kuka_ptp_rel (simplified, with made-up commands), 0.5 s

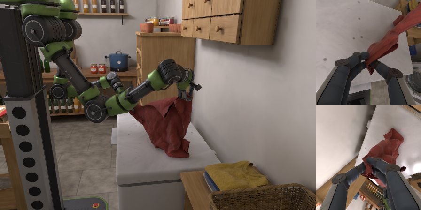R joints 21 29 98 62 -81 147, 677 -265 1185, 30 51 -81, -73 -43 -54, 0, tips 0 -8 145, 12 4 147, -12 5 147. L joints -7 -20 129 57 -74 82, 435 53 1018, 54 -32 -78, -13 -95 29, 0, tips 0 6 146, 12 -6 147, -12 -4 148. Torso joints 723. Base. Camera 392 -1234 1484, 14 94 -32, 99 -14 1

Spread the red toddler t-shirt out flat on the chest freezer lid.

R: PTP_REL {A1 -3.85, A2 -1.29, A3 -3.84, A4 -2.74, A5 5.18, A6 -4.40}
L: PTP_REL {A1 7.16, A2 3.08, A3 -4.22, A4 3.13, A5 -7.56, A6 -2.03}
L: GRIP(0.1)
